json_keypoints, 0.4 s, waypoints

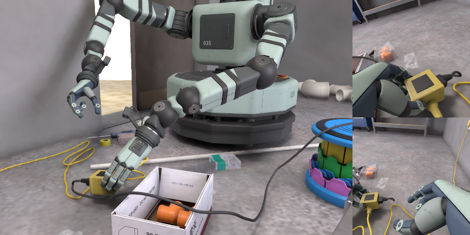R 615 -127 185, 8 70 -71, 99 -15 -3, 24, tips 12 14 104, 13 65 106, 5 36 62, -8 34 55. L 690 52 64, 25 -48 -84, -90 -44 -1, 39, tips 10 -17 105, 18 -69 106, 3 -70 108, -11 -60 102. Camera 1105 563 382, -77 -59 -25, -61 79 1
{"right": {"points": [605.2, -211.2, 270.3, 592.9, -124.0, 185.8, 636.9, -130.6, 184.3], "thumb": [12.4, 13.7, 104.4], "index": [12.8, 65.0, 105.6], "middle": [5.2, 36.5, 62.1], "ring": [-8.5, 34.2, 55.0]}, "left": {"points": [660.4, 109.6, 165.3, 663.3, 38.7, 64.0, 716.7, 65.0, 64.6], "thumb": [9.6, -17.5, 104.6], "index": [17.8, -69.4, 105.6], "middle": [2.8, -69.7, 107.8], "ring": [-10.8, -59.7, 102.3]}}

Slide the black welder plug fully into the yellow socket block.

{"right": {"points": [605.2, -211.2, 270.4, 592.7, -124.0, 186.0, 637.0, -130.7, 184.4], "thumb": [11.9, 13.7, 104.3], "middle": [5.2, 36.9, 61.8], "ring": [-8.5, 34.2, 55.1]}, "left": {"points": [659.6, 108.3, 157.7, 670.5, 40.8, 56.7, 709.6, 61.6, 56.7], "thumb": [16.3, -58.2, 86.0], "index": [17.2, -51.3, 102.5], "middle": [4.0, -42.6, 99.4], "ring": [-10.7, -59.5, 102.3]}}
